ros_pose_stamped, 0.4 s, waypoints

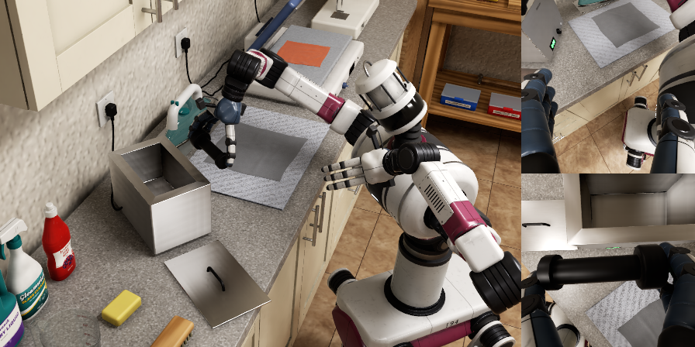R 640 -220 242, 41 5 -91, 20 -98 4, 126, tips 0 -86 138, 23 66 146, 0 81 142, -23 66 147. L 360 37 262, 19 -76 -62, -98 -17 -9, 126, tips 0 76 145, 23 -74 147, 0 -74 147, -23 -74 147. Camera 1127 1151 1236, -34 -73 -60, -92 40 3
right_pose: {position: {x: 0.6399, y: -0.2199, z: 0.2421}, orientation: {x: -0.973, y: -0.101, z: -0.210, w: 0.003}}
right_gripper: {position: 0.1261}
right_thumb: {thumb_x: 0.0000, thumb_y: -0.0858, thumb_z: 0.1384}
right_index: {index_x: 0.0230, index_y: 0.0665, index_z: 0.1464}
right_middle: {middle_x: 0.0000, middle_y: 0.0809, middle_z: 0.1422}
right_ring: {ring_x: -0.0230, ring_y: 0.0658, ring_z: 0.1467}
left_pose: {position: {x: 0.3598, y: 0.0374, z: 0.2616}, orientation: {x: 0.677, y: -0.592, z: 0.359, w: 0.249}}
left_gripper: {position: 0.1261}
left_thumb: {thumb_x: 0.0000, thumb_y: 0.0757, thumb_z: 0.1449}
left_index: {index_x: 0.0230, index_y: -0.0741, index_z: 0.1465}
left_middle: {middle_x: 0.0000, middle_y: -0.0741, middle_z: 0.1465}
left_ring: {ring_x: -0.0230, ring_y: -0.0741, ring_z: 0.1465}

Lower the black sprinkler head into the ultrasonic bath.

right_pose: {position: {x: 0.7329, y: -0.2485, z: 0.2459}, orientation: {x: -0.971, y: -0.097, z: -0.219, w: -0.001}}
right_thumb: {thumb_x: 0.0000, thumb_y: -0.0670, thumb_z: 0.1472}
right_index: {index_x: 0.0230, index_y: 0.0495, index_z: 0.1494}
right_middle: {middle_x: 0.0000, middle_y: 0.0727, middle_z: 0.1458}
right_ring: {ring_x: -0.0230, ring_y: 0.0508, ring_z: 0.1494}
left_pose: {position: {x: 0.3601, y: 0.0375, z: 0.2614}, orientation: {x: 0.677, y: -0.592, z: 0.359, w: 0.249}}
